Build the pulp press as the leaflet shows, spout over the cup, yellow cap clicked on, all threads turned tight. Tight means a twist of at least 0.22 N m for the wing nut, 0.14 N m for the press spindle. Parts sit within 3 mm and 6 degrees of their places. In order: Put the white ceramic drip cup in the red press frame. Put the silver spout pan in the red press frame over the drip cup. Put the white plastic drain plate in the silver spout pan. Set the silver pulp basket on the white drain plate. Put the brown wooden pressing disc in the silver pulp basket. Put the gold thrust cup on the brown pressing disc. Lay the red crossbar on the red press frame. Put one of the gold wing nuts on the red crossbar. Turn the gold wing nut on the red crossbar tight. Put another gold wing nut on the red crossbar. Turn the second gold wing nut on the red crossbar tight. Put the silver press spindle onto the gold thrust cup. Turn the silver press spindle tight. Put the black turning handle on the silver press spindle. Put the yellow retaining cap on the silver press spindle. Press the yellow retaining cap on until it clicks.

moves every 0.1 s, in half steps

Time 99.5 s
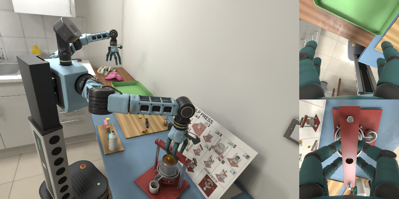C526 R539627387500600500430500428022t519482631i519520631m481520631r481481630e462571386 L432592607500600500575500434112t519566631i519434631m481434631r481566631e361558586

hold
R497494499
hold
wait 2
R496498502t500510497i500484494m500485494r500514495
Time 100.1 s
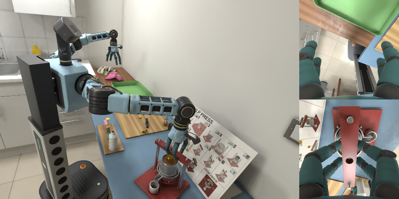C526 R539627387500600500430500428022t519482631i519520631m481520631r481481631e462571386 L432592607500600500575500434112t519566631i519434631m481434631r481566631e361558586

Rt500502499i500497499m500497499r500502499
Rt500498500i500502500m500502500r500498500
Rt500496500i500504500m500504500r500496500
Rt500492500i500507500m500508500r500493500
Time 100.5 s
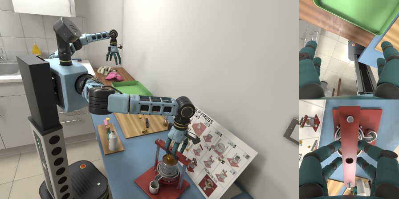C526 R539627387500600500430500428027t519479631i519522631m481522631r481479631e462571386 L432592607500600500575500434112t519566631i519434631m481434631r481566631e361558586

Rt500490500i500509500m500510500r500490500
R497498499t500493500i500506500m500506500r500493500
hold
hold
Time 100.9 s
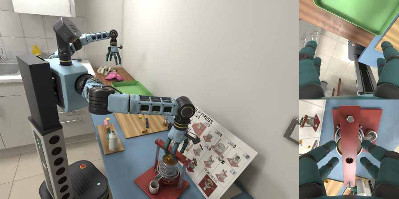C526 R539627387500600500430500428043t519470631i519530631m481530631r481470631e462571386 L432592607500600500575500434112t519566631i519434631m481434631r481566631e361558586

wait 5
R497488504
R499464512500504500500
R504446536500512500500
R513446583500526500500
